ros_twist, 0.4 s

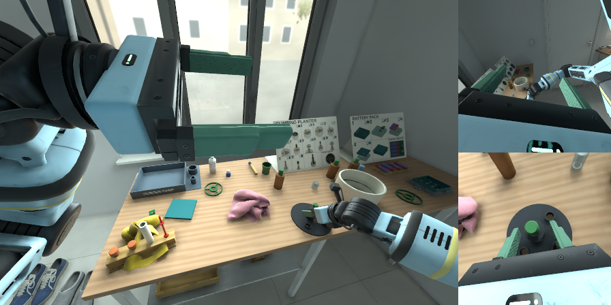R 596 -334 41, 64 12 -76, 19 -98 1, 60. L 358 -25 534, 20 -98 -7, -91 -16 -38, 110. Base. Camera 191 0 563, 86 0 -52, 0 -100 0

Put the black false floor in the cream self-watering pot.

right_twist: {linear: {x: 0.001, y: 0.000, z: -0.001}, angular: {x: 0.02, y: 0.00, z: 0.00}}
right_gripper: {position: 0.020}
left_twist: {linear: {x: 0.000, y: 0.000, z: 0.000}, angular: {x: 0.00, y: 0.00, z: 0.00}}
left_gripper: {position: 0.110}
cmd_vel: {linear: {x: 0.000, y: 0.000}, angular: {z: 0.000}}
